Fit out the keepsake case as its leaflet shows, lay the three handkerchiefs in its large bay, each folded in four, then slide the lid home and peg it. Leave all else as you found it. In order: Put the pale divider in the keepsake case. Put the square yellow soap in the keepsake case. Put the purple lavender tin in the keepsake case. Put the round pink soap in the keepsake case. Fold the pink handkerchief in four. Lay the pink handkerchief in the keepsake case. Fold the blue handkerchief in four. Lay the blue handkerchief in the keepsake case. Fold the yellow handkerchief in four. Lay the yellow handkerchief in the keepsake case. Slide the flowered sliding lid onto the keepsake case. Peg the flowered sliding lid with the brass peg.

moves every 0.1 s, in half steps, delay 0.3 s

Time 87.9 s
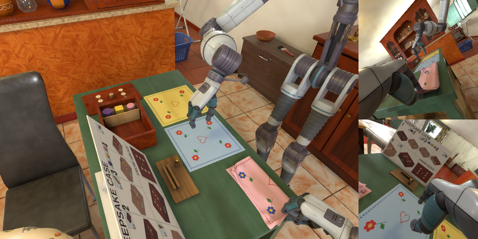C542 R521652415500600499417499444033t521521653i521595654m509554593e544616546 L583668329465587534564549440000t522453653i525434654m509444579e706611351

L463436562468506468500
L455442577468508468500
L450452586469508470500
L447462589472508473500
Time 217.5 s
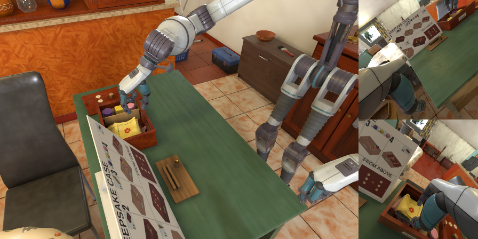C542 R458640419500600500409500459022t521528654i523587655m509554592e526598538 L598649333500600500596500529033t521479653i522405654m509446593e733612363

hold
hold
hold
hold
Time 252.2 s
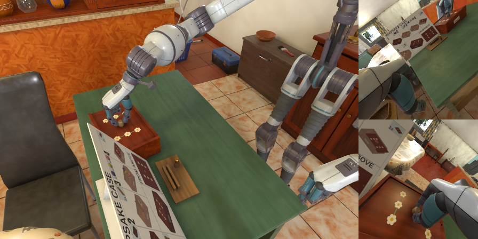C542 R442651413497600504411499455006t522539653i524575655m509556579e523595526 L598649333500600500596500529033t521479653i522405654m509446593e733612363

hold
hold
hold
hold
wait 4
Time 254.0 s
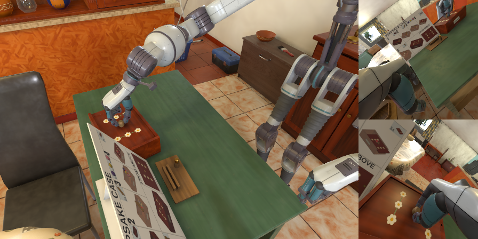C542 R443651413497600504411499455006t522539653i524575655m509556579e523596525 L598649333500600500596500529033t521479653i522405654m509446593e733612363

hold
hold
hold
hold
Rt502518495i503482494
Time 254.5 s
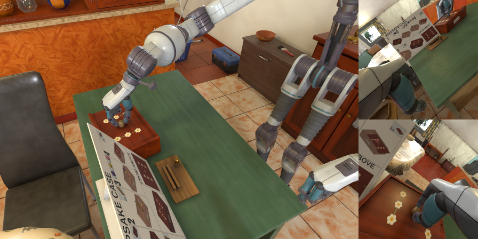C542 R443651413497600504411499455006t522539653i524575655m509556579e523596525 L598649333500600500596500529033t521479653i522405654m509446593e733612363

Rt501507498i501493498
Rt500499500i500501500
hold
Rt500499500
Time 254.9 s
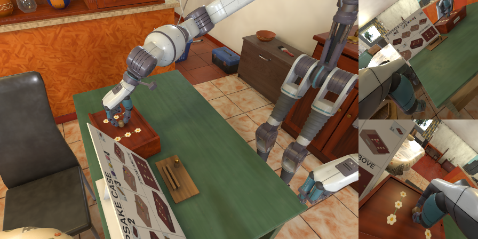C542 R443651413497600504411499455006t522539653i524575655m509556579e523596525 L598649333500600500596500529033t521479653i522405654m509446593e733612363

Ri500500499
Rt500498500i500502500
Rt500494500i499507500m500500502
Rt499491500i498510500m500498508
Rt500495500i499506500m500498509
Rt500499500m500499509
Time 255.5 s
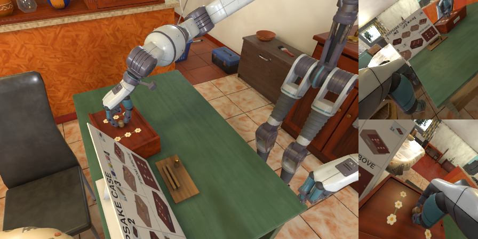C542 R443651413497600504411499455010t522537653i524578655m509556579e523596525 L598649333500600500596500529033t521479653i522405654m509446593e733612363

Rm500500506
Rm500500503
Rm500501503
R500498500
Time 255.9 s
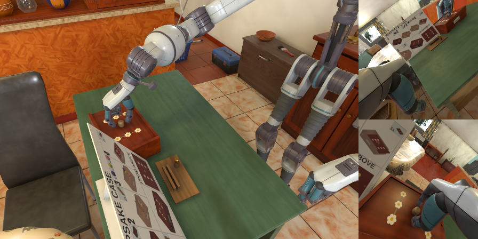C542 R443651413497600504411499455020t521530653i523586655m509554588e523596525 L598649333500600500596500529033t521479653i522405654m509446593e733612363

R500488500
R503476497
R519460485502506501500
R542454470504512501500
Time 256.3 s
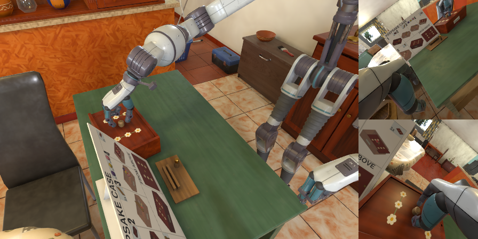C542 R443651413497600504411499455019t521531653i523586655m509555593e523596525 L598649333500600500596500529033t521479653i522405654m509446593e733612363

R573462448508520502500
R597480430512526501500e511514426
R614494416514530502500e518518403
R616494415514532502500e523516392
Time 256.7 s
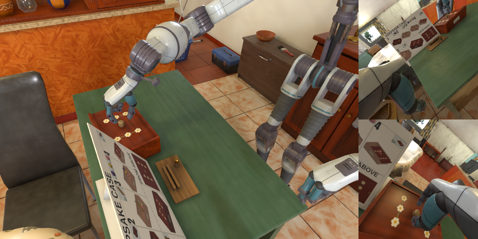C542 R448643409496600506408499460019t521531653i523586655m509555593e523595523 L598649333500600500596500529033t521479653i522405654m509446593e733612363

R616494417514532502500e529514384
R615494419514532502500e537510378
R615502421516532503500e545510373
R608514423514532502500e551508375
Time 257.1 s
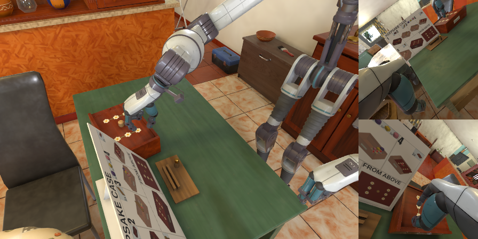C542 R470641394497599514402500480019t521531653i523586655m509555593e526598507 L598649333500600500596500529033t521479653i522405654m509446593e733612363

R585544437512524501500
R556566458508516500500
R531568480506508500500
R517548492502504501500
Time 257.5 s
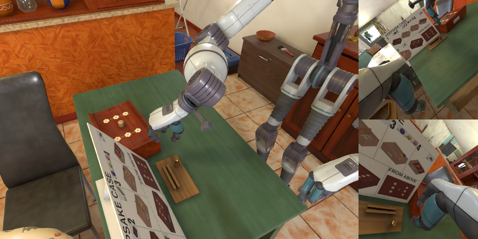C542 R492643379500598522400500502019t521531653i523586655m509555593e534601484 L598650333500600500596500529033t521479653i522405654m509446593e733612363

R505522497
hold
hold
hold
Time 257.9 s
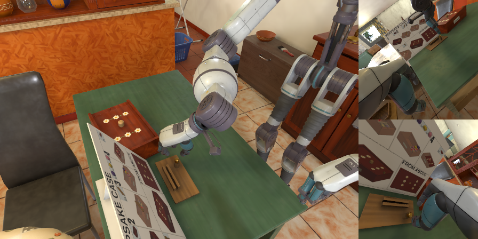C542 R498654375501597525400499507019t521531653i523586655m509555593e542604475 L598649333500600500596500529033t521479653i522405654m509446593e733612363

hold
R500500500
hold
hold
hold
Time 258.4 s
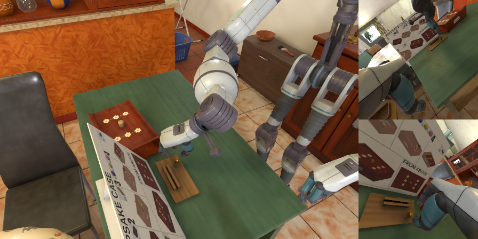C542 R498654375501597525400499507019t521531653i523586655m509555593e542605475 L598649333500600500596500529033t521479653i522405654m509446593e733612363

hold
hold
hold
hold
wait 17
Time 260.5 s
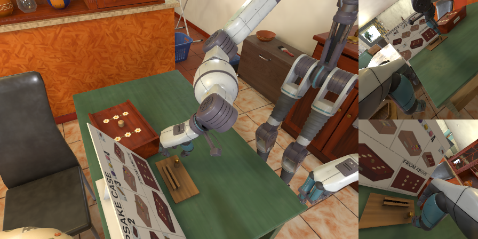C542 R498654375501597525400499507019t521531653i523586655m509555593e542605475 L598649333500600500596500529033t521479653i522405654m509446593e733612363

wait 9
R500508500t500504500i500494500
R502518501t500506500i500493500
R504532501501500498500i501492500
R503538503t500505500i501492500
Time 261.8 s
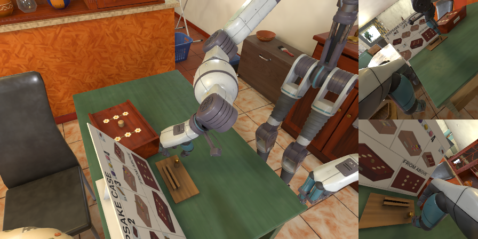C542 R498654375501597525400499507019t521531653i523586655m509555593e542605475 L598649333500600500596500529033t521479653i522405654m509446593e733612363

R501534502t500505500i501493500
R501524502t500505500i501494500
R500512500t499505500
Rt500503499i501495498
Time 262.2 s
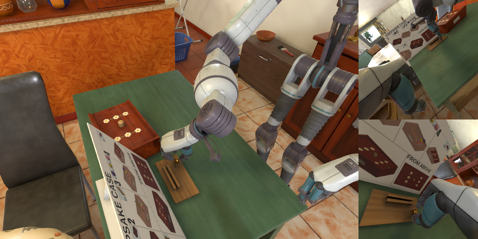C542 R498661376502597526400500507007t522537653i524575656m509555593e544606475 L598649333500600500596500529033t521479653i522405654m509446593e733612363

Rt501508497i501489496m500499497
Rt502513496i502485495m500499496
Rt502514495i502486495
Rt502514496m500500496
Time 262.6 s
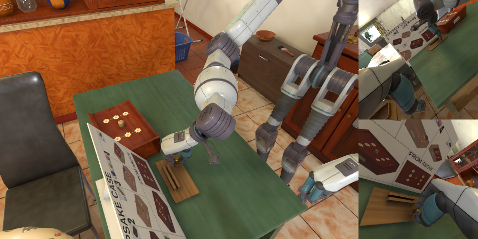C542 R498663376502597525400500507003t521540654i524572655m509555593e545607475 L598649333500600500596500529033t521479653i522405654m509446593e733612363

Rm500500496
Rm500500496
Rm500500496
hold
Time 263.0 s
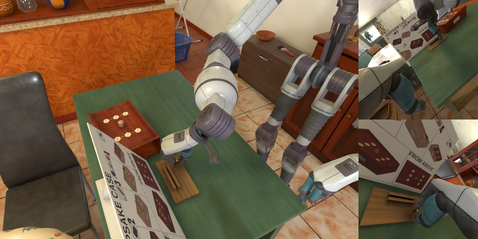C542 R498663376502597525400500507002t521540653i524571655m509554587e545607475 L598649333500600500596500529033t521479653i522405654m509446593e733612363

Rm500500496
hold
Rt503515496m500501497
hold
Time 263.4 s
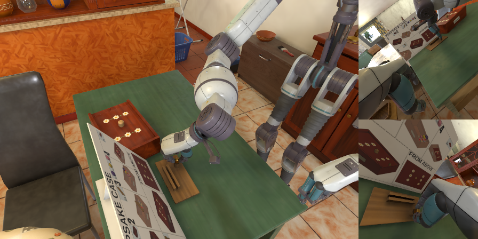C542 R498663376502597525400500507002t521540653i524571655m509554583e545607475 L598649333500600500596500529033t521479653i522405654m509446593e733612363

hold
hold
hold
hold
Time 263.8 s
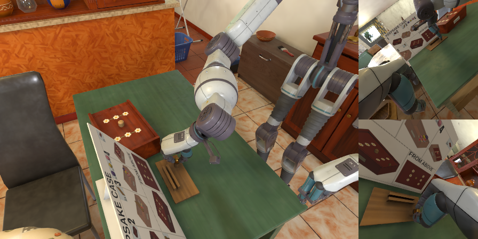C542 R498663376502597525400500507002t521540653i524571655m509555580e545607475 L598649333500600500596500529033t521479653i522405654m509446593e733612363

R500488500e491490502
R500474500
R498454501
R497444503
R483424514
R468414526
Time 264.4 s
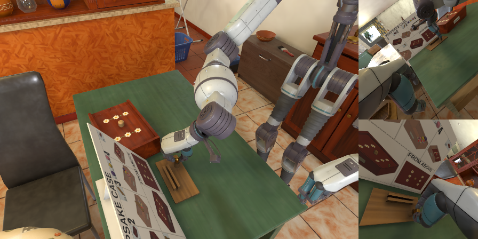C542 R498661376501597525400500507002t521541653i524571655m509555580e544606475 L598649333500600500596500529033t521479653i522405654m509446593e733612363

R445422547
R428442562e453472549
R414468573e454478559
R409488576e461484564
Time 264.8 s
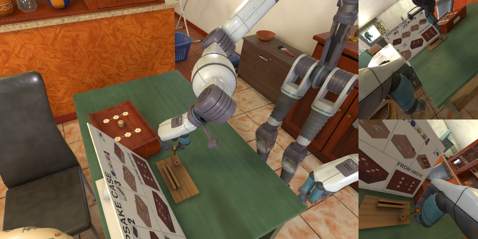C542 R495647378501597525400499507002t521541653i524571655m509555580e539603478 L598649333500600500596500529033t521479653i522405654m509446593e733612363

R409500576e470488562
R409500576e472486563
R411498576e475484559
R411502578e477486558
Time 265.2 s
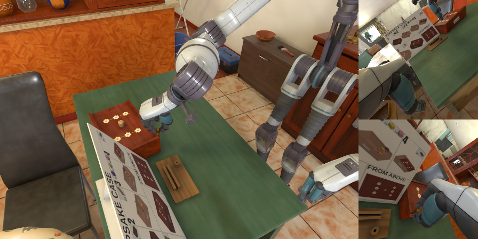C542 R480639392502597525400500507002t521541653i524571655m509555580e531598489 L598649333500600500596500529033t521479653i522405654m509446593e733612363

R409500578e478484556
R409500578e479484552
R411500576e482484549
R411500576e483482545
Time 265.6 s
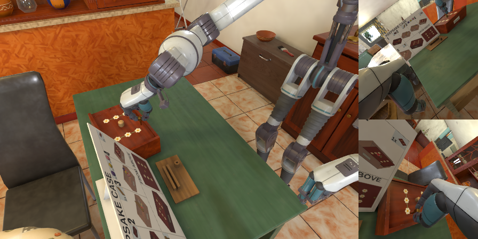C542 R459639409502597526400500507002t521541653i524571655m509555580e524594504 L598649333500600500596500529033t521479653i522405654m509446593e733612363

R409500576e484478541
R411502576e485480537
R420508568t504514496i502487496m500501499e487484530
R436516556499500502500
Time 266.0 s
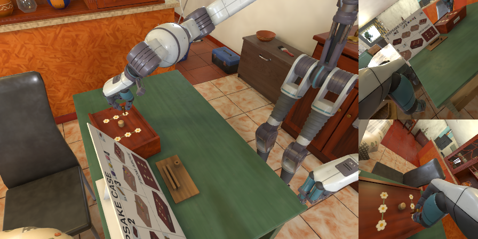C542 R441639424502597526400501507002t521541653i524571655m509555580e521591512 L598649333500600500596500529033t521479653i522405654m509446593e733612363

R461524535
R486524513
R500518500
R503508497
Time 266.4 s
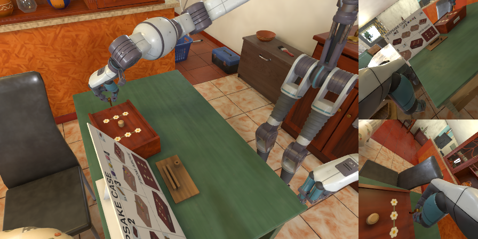C542 R427641436503597526400501507003t522541653i524571655m509556579e519588516 L598649333500600500596500529033t521479653i522405654m509446593e733612363

hold
hold
hold
hold
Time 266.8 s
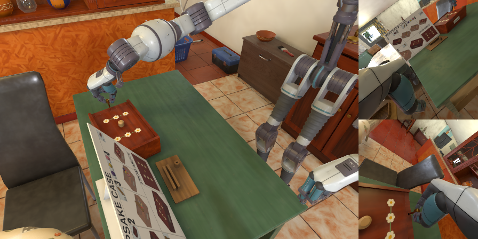C542 R425644438502597525400500507003t522540653i524571655m509556579e519589517 L598649333500600500596500529033t521479653i522405654m509446593e733612363

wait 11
R500502500501500502500
R502504499503500505500
R504508499503500505500
R502510499503500505500
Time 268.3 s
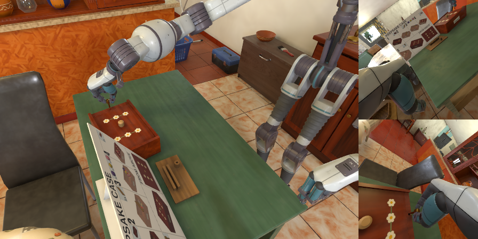C542 R425644438501597525400500507003t522540653i524571655m509556579e519589517 L598649333500600500596500529033t521479653i522405654m509446593e733612363

R500512500
R501514498
R500512500
R500512500
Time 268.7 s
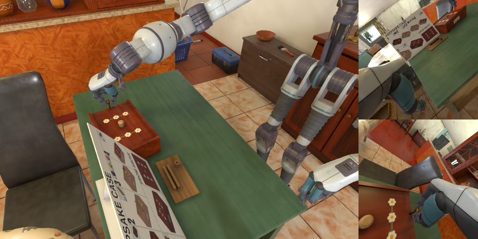C542 R426646438498596527400496507003t522540653i524571655m509556579e520590517 L598649333500600500596500529033t521479653i522405654m509446593e733612363

R500510500
R500510500
R500508500
hold
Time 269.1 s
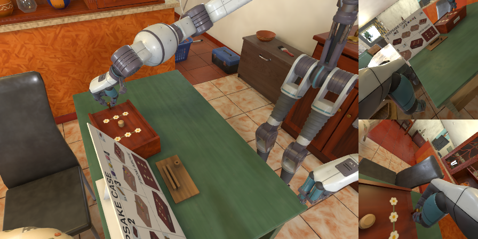C542 R426649437498596527400496507003t522540653i524571655m509556579e521591516 L598649333500600500596500529033t521479653i522405654m509446593e733612363

hold
hold
hold
hold
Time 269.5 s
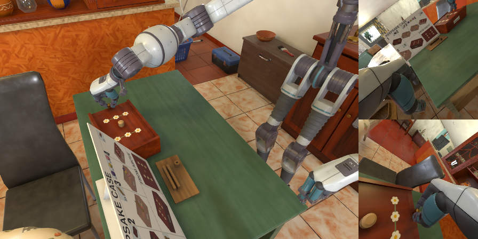C542 R426650437498596527400496507003t522541653i524571655m509556579e521592516 L598649333500600500596500529033t521479653i522405654m509446593e733612363

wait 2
R500506500
R502510501
R502514501501500502500
R500514500
hold
